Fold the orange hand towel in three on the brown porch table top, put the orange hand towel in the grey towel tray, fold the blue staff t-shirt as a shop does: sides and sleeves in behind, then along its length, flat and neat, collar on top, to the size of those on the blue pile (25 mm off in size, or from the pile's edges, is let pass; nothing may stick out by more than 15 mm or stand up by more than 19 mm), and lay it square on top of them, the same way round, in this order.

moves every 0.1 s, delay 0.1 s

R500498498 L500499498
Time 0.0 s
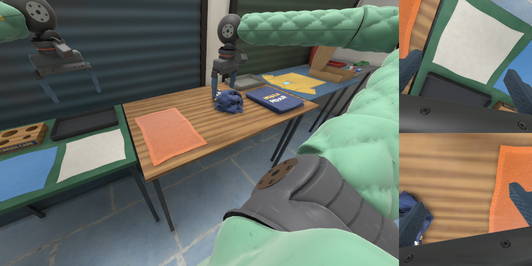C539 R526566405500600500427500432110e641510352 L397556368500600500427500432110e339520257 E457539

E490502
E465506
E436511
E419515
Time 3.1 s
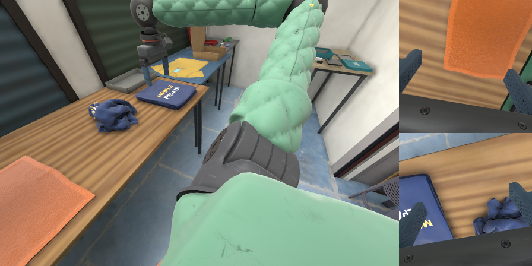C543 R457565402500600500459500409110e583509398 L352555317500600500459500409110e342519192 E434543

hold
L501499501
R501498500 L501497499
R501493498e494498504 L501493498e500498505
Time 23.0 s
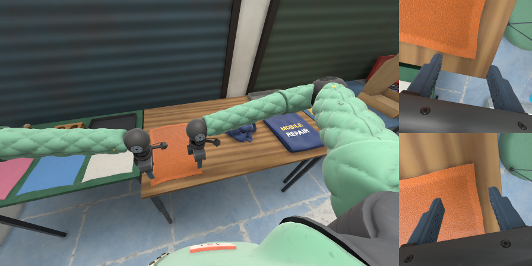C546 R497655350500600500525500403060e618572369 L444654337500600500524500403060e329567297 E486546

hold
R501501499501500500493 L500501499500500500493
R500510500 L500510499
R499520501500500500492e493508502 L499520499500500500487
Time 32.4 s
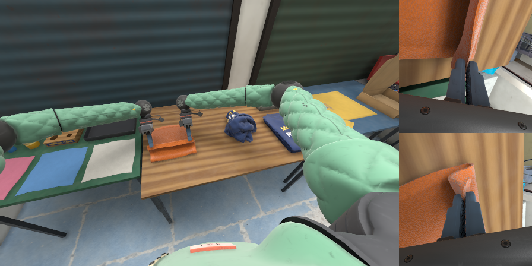C546 R485664393515579440520438424004e588581378 L432664379516579440519438424004e349577317 E486546

R498517509493500498500 L498517510493500499500
R498518505496500499500e476514500 L498518506496500499500
R499516503 L499516502
R500510501 L500510500
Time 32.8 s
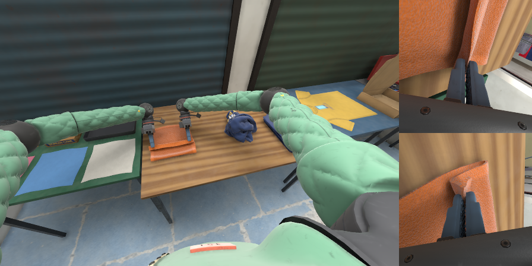C546 R484673397517570431517429432004e578588378 L430673384518570431517429432004e358585322 E486546

R501503499
hold
L500499499
R500499499500500500510 L500499499500501500510
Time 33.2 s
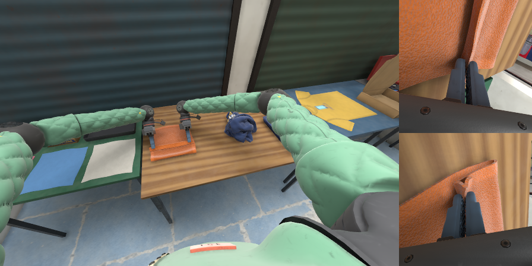C546 R484675398517571431517429431004e578588378 L430675385518571432517429431004e358586323 E486546

R500498498500500500508 L501498498500501500508
R501496497500500500519 L501496497500500500519
R502495496 L501495496
R501495496500500500531 L501495496500500500523
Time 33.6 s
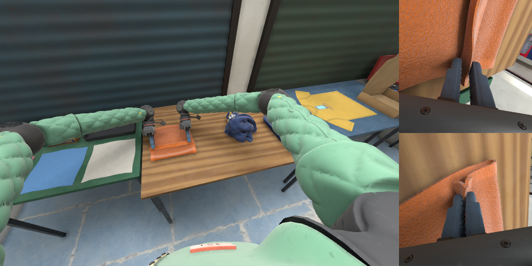C546 R484675397517571432517429431004e579588378 L431674384518571431517429431012e358585322 E486546

R501495497 L501496497
R500496498500500500524 L500496498
R498497506 L498496506
R496497515 L496496515
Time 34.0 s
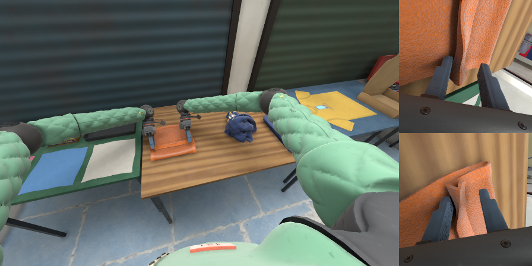C546 R484673397517571432518430431036e579588378 L431673384518571431517429431035e358585323 E486546

R495497519 L495497519
R495497519 L496497518500500500504
R496496518e473502503 L496497517e521502515
R496496518500500500503e471501503 L495496518
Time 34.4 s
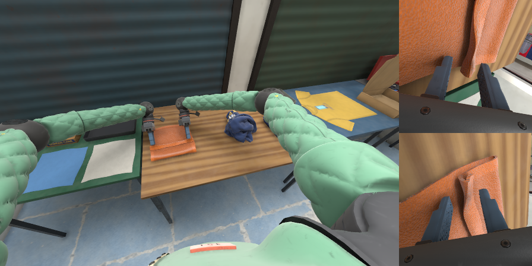C546 R482673404517571431517429431037e574588379 L429672391518570431517429432039e361585325 E486546

R496496519 L495496518
R495495518501500500500 L495496517501500501500
R495491517505500501500 L496491517505500502500
R496486516509499502500 L496485516509500502500
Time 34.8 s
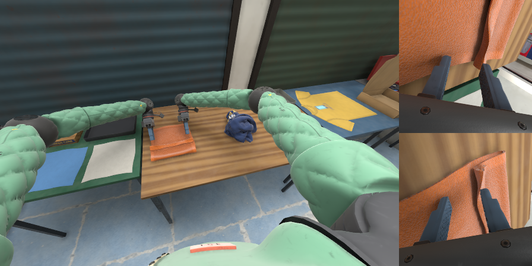C546 R480671413517571431517429431040e567587380 L426671400518571432517429431039e367584329 E486546

R496482516512500503500 L496481515512500503500
R496483513511500503500 L497483513511500503500
R499489508507500502500 L498489508506500502500
R500496502
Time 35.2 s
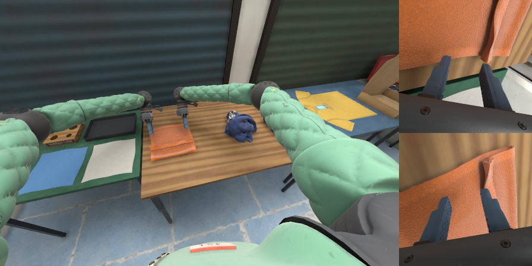C546 R478665420514581443520441422040e569581381 L425665407515581443520441422039e364577329 E486546

L500500500501500500500
hold
L500499499500500500500
L501498498
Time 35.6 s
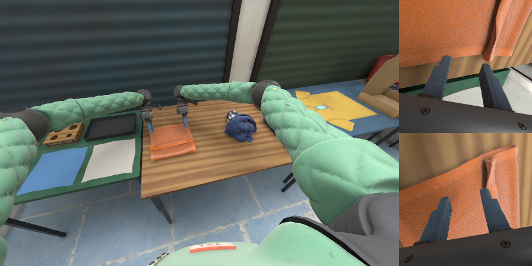C546 R478665421514582445520443421040e570580381 L425664408514582445520443420039e364577329 E486546

hold
hold
hold
hold
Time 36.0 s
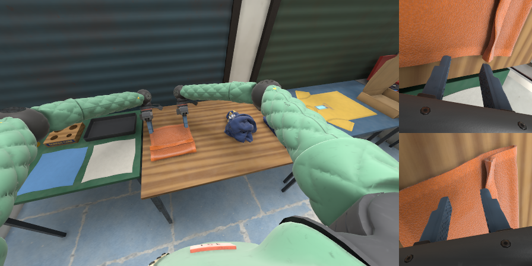C546 R478665421514582445520443420040e570580381 L425664408514582444520443421039e364577329 E486546

hold
R501498494502506498503e496500500 L502498494503507499503
R501498489505513497500 L504498489505513497504
R501497488506515497500 L506497488506515496500
R502497488506515496500 L506497489506515497500
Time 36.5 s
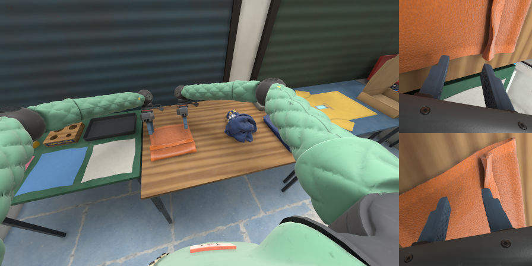C546 R478664418508585448506447415043e576578380 L426664404509585448505447415043e361575327 E486546

R501498488506515496500 L506498490506515497500
R501499489505515497504 L505499490505515497503
R500498488505515497500 L504498489505515496500
R501498488506515497500e508497499 L504498489506515496500
